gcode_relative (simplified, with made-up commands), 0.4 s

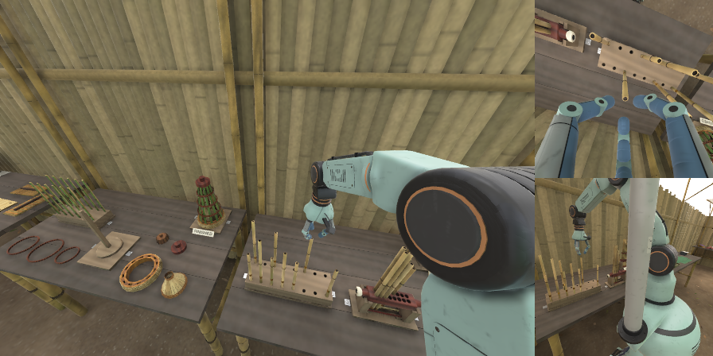R 508 142 333, 0 0 -100, 21 98 0, 32, tips 0 -24 146, 21 12 146, -21 12 146. Base. Head 11 34. Camera 57 227 854, 82 16 -56, 19 -98 0

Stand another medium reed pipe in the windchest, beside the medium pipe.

G91 G1 X0.5 Y1.5 Z-18.7 A0.0 B0.0 C0.0 S32.0
